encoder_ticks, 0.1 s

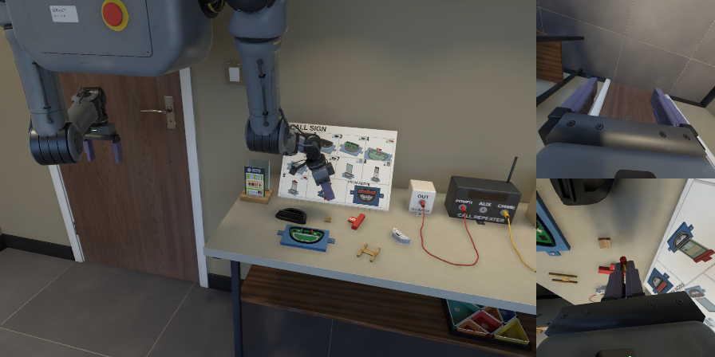R joints 16 -1 1 57 52 -57 30, 486 -387 842, 7 -41 -91, 98 19 -1, 9. L joints -9 -4 25 110 0 -99 -21, 340 391 957, 0 0 -100, -9 100 0, 94. Torso joints 633. Base. Camera -613 -436 1416, 88 22 -43, 25 -97 1
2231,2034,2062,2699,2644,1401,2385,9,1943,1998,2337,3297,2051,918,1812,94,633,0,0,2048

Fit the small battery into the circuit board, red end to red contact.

2146,2049,2051,2804,2554,1402,2299,0,1943,1998,2337,3297,2051,917,1813,94,633,0,0,2048
